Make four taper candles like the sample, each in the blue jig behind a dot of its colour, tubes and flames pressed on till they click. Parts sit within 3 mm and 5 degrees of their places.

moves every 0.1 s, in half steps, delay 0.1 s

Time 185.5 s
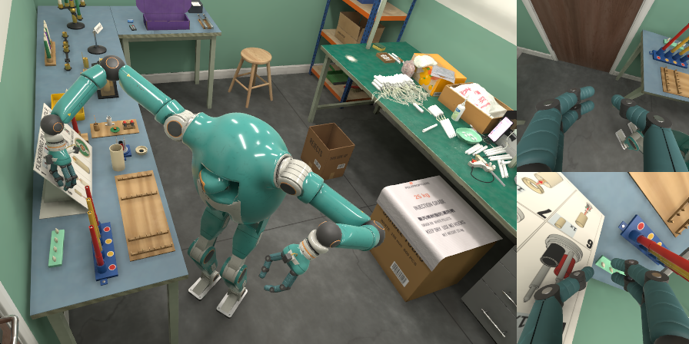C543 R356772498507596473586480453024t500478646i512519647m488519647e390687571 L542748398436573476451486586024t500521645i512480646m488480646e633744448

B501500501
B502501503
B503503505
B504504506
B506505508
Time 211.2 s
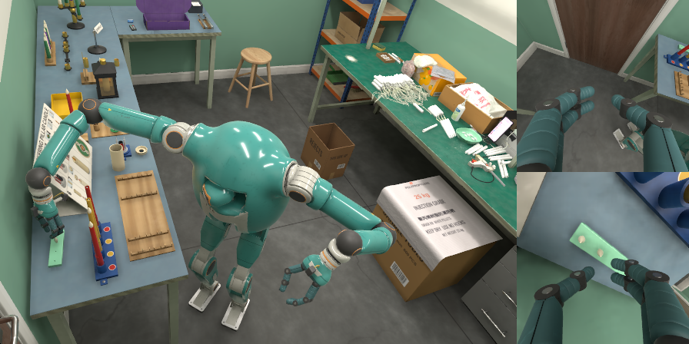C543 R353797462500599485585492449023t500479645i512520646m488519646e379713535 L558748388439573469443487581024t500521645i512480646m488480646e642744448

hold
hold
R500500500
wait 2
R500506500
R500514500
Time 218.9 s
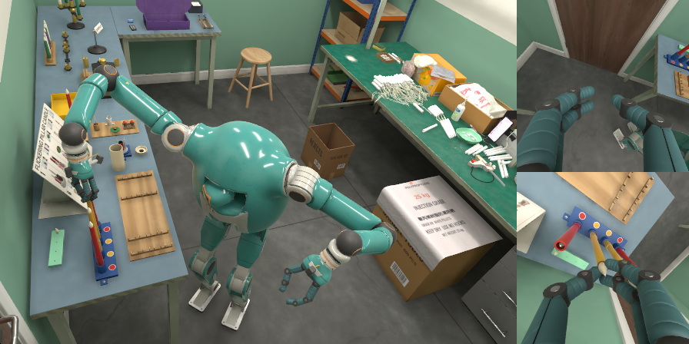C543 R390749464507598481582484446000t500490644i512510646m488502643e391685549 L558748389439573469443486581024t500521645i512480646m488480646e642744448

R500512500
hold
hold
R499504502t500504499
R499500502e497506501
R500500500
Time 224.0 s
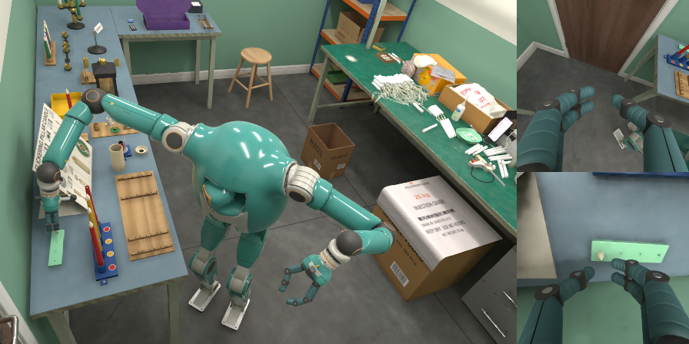C543 R350800473490598486541491409023t500480645i512520646m488519647e381705541 L558748389439573469443486581024t500521645i512480646m488480646e642744448

R498536499
R501532498
R500526500
R500518500
R500510500
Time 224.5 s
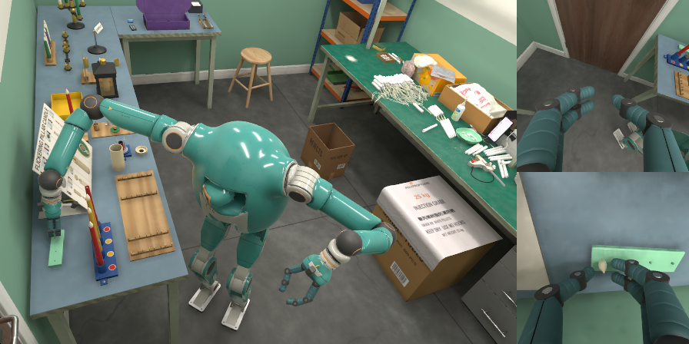C543 R350808473490598486541491409023t500480645i512520646m488519647e380710539 L558748388439573469443486581024t500521645i512480646m488480646e642744448

hold
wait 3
Rt500504500i500496500m500495500
hold
Ri500496500m500495500
Rt500504500i500496500m500495500
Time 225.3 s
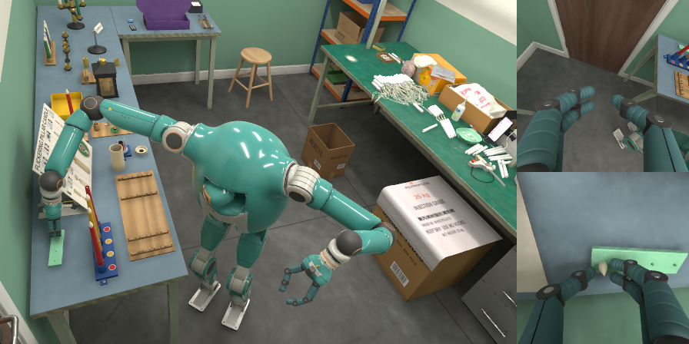C543 R350809473489598486541491409016t500483645i512517646m488516647e380711539 L558748388439573469443486581024t500521645i512480646m488480646e642744448

Ri500496500m500495500
Rt500504500i500496500m500495500
Rt500504500i500495500m500495500
Rt500504501i500495500m500495500
Rt500501501i500501500m500495500
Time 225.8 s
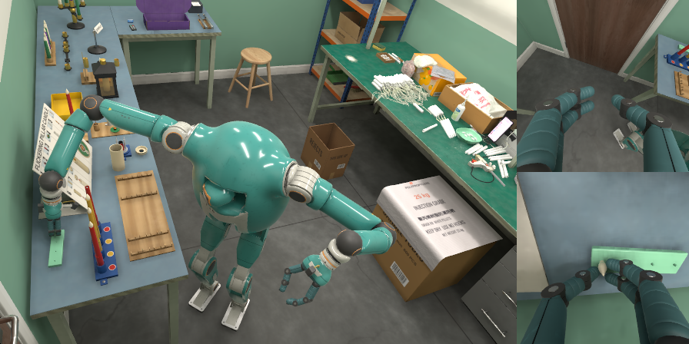C543 R350809473489598486541491409007t500487645i512512647m488510647e380711539 L558748388439573469443486581024t500521645i512480646m488480646e642744448

Rt500501499i500498499m500499499
Rt500505497i500495498m500497498
Rt500508496i500491497m500495497
hold
Rt500507497i500491497
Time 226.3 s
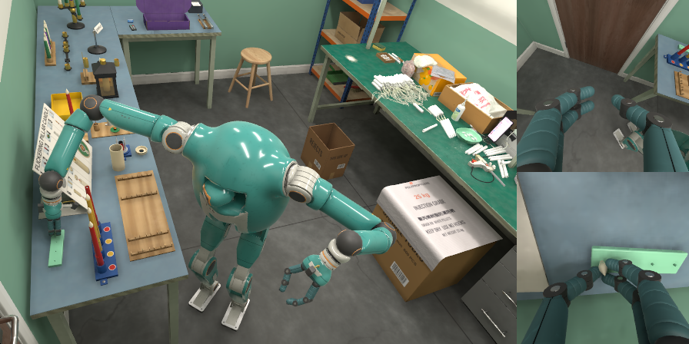C543 R350809473490598486541491409001t500490645i512511647m488504645e380711539 L558748388439573469443486581024t500521645i512480646m488480646e642744448

Rm500498499
hold
Ri500490496
R500494500
R500486500
R500470500
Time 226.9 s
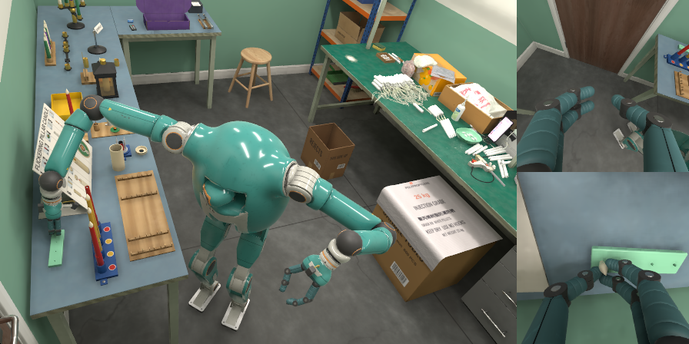C543 R350809473490598486541491409000t500490644i512511647m488502644e380711539 L558748388439573469443486581024t500521645i512480646m488480646e642744448

R502452501500498500500
R511432500502492501500
R523416500502484501500
R532406499503480499500
R539404499504476500500
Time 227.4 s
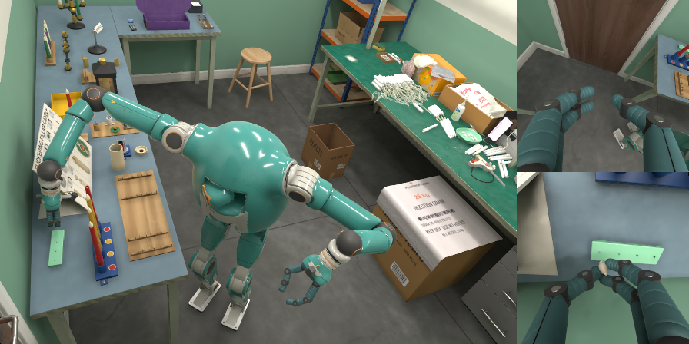C543 R352794473490598486547492412000t500490644i512511647m488502644e382701542 L557748388439573469443486581024t500521645i512480646m488480646e642744448

R540404500504474500500
R542404501504472501500e525458524
R544406501502472501500
R545406504503474499500
R548408507503474499500
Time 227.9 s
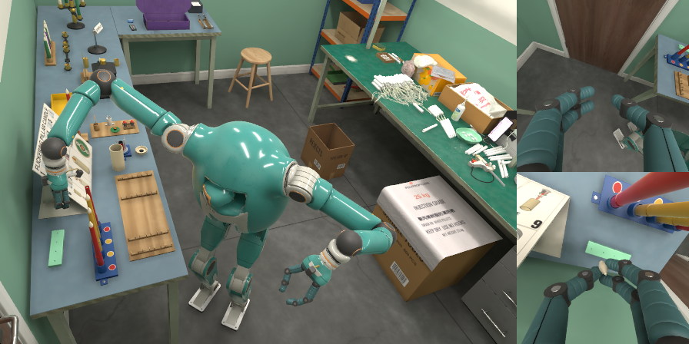C543 R363768473492599486566495425000t500490644i512511647m488502644e389688548 L558748388439573469443486581024t500521645i512480646m488480646e642744448

R552412509501474498500
R555418512499474497500
R560422518497476497500
R557440519495480496500
R549468516495484496500
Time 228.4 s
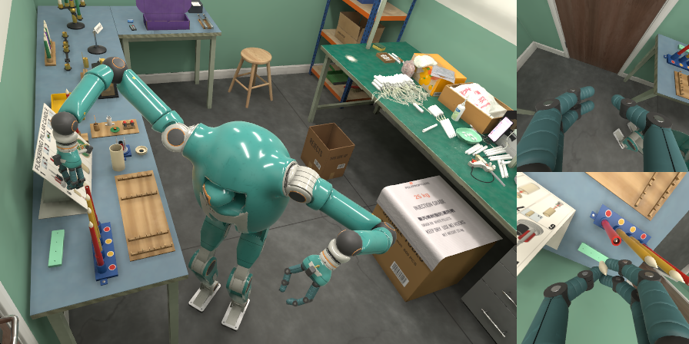C543 R377745475496599485582494443000t500490644i512511647m488502644e398678556 L558748388439573469443486581024t500521645i512480646m488480646e642744448

R533496510497488497500
R513514505
R502516501e496506500
R498508499
hold
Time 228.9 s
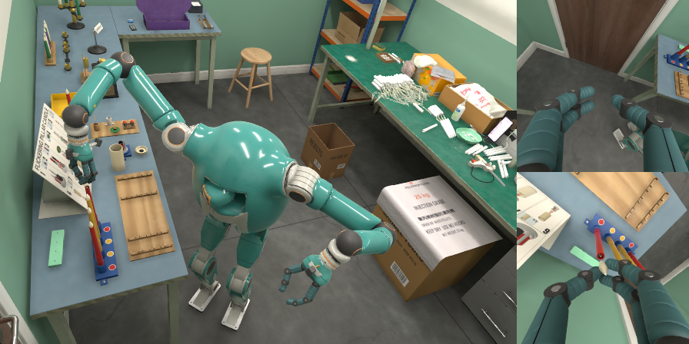C543 R385743478500598482586491450000t500490644i512511647m488502644e403676560 L558748388439573469443486581024t500521645i512480646m488480646e642744448

hold
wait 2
R500504500499500497500
R499508502498500495500
R497512501497500490500
R495516502496500488500
